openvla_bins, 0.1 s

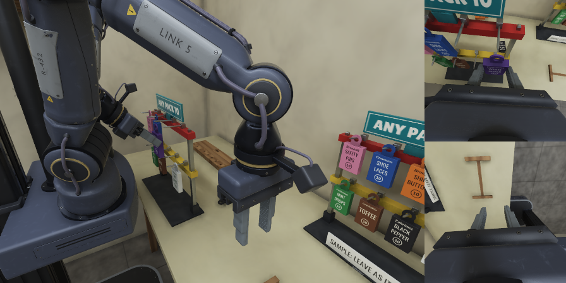R 68 144 363, 2 92 38, -84 22 -49, 40. L -184 -7 691, 61 49 62, 54 31 -78, 50. Base. Camera 559, -2 -92 -38

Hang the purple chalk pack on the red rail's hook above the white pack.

128 128 128 128 128 128 93 132 128 130 128 128 128 106 128 128 128
